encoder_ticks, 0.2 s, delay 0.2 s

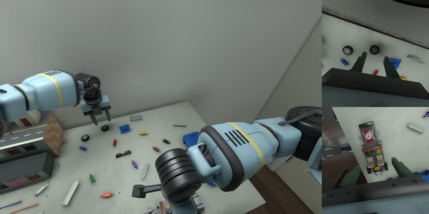R joints 99 18 -98 128 74 -91 2, 291 -40 92, 2 -5 -100, 95 31 1, 90. L joints 109 27 -112 54 -78 71 -131, 636 280 67, 1 0 -100, 41 -91 1, 50. Torso joints 452. Base. Head 0 42. Camera 170 0 574, 74 0 -67, 0 -100 0
3180,2256,934,3499,2890,1016,2074,90,3291,2354,779,2658,1165,2853,559,50,452,0,0,2048,2049,2527

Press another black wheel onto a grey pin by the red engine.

3159,2176,928,3459,2876,1011,2113,90,3291,2354,778,2658,1165,2853,560,50,452,0,0,2048,2049,2527
